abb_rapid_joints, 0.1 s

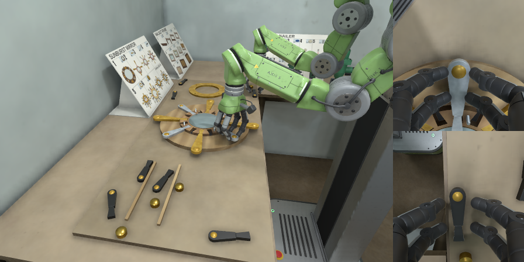R joints 35 -23 24 108 126 141 89, 305 -353 855, 0 0 -100, 100 3 0, 31, tips 18 -23 147, 18 24 147, -18 23 147, -18 -24 147. L joints -16 -17 34 91 53 -139 -66, 405 105 864, 0 0 -100, 71 71 0, 24, tips 18 20 146, 18 -20 146, -18 -17 145, -18 17 145. Torso joints 777. Base. Camera 398 822 1304, 15 -84 -52, -98 -17 0
T_ROB_R: MoveAbsJ [34.9,-23.1,24.1,108.0,125.8,140.6,88.8], vmax, fine, tool0;
T_ROB_R: g_MoveTo 30.9;
T_ROB_R: Set_thumb [18.4,-23.2,146.8];
T_ROB_R: Set_index [18.4,23.7,146.7];
T_ROB_R: Set_middle [-18.4,23.4,146.7];
T_ROB_R: Set_ring [-18.4,-23.6,146.5];
T_ROB_L: MoveAbsJ [-15.9,-17.1,34.4,91.3,53.4,-139.1,-65.7], vmax, fine, tool0;
T_ROB_L: g_MoveTo 24.3;
T_ROB_L: Set_thumb [18.0,20.1,146.1];
T_ROB_L: Set_index [18.4,-20.2,146.1];
T_ROB_L: Set_middle [-18.4,-16.6,145.2];
T_ROB_L: Set_ring [-18.4,16.5,145.2];
Set_torso [777.0];
Set_base [0.0,0.0,0.0];

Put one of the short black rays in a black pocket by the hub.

T_ROB_R: MoveAbsJ [35.0,-22.5,22.8,107.8,127.2,138.7,90.6], vmax, fine, tool0;
T_ROB_R: g_MoveTo 30.3;
T_ROB_R: Set_index [18.4,22.7,146.7];
T_ROB_R: Set_middle [-18.4,22.4,146.7];
T_ROB_R: Set_ring [-18.4,-22.6,146.5];
T_ROB_L: MoveAbsJ [-15.7,-17.1,34.1,91.5,53.1,-138.7,-66.1], vmax, fine, tool0;
T_ROB_L: g_MoveTo 9.2;
T_ROB_L: Set_thumb [18.0,7.3,141.4];
T_ROB_L: Set_index [18.4,-3.0,139.9];
T_ROB_L: Set_middle [-18.4,-4.7,141.2];
T_ROB_L: Set_ring [-18.4,3.7,140.4];
Set_base [0.1,0.0,0.0];
